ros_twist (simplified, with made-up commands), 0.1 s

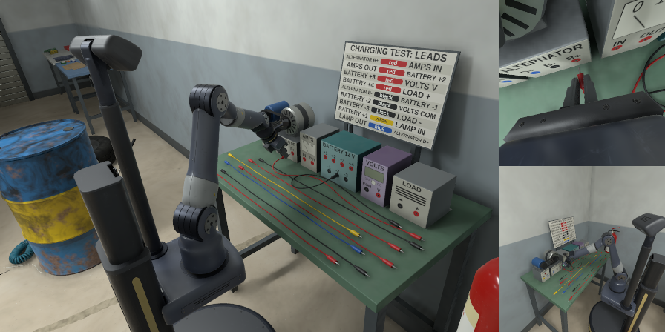R 579 204 52, 53 1 -85, 1 -100 0, 11. Base. Camera -215 -815 723, 45 75 -48, 82 -56 -10

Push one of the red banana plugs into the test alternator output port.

twist: {linear: {x: 0.044, y: 0.004, z: -0.003}, angular: {x: -0.01, y: 0.04, z: 0.00}}
gripper: {position: 0.000}
cmd_vel: {linear: {x: 0.000, y: 0.000}, angular: {z: 0.00}}
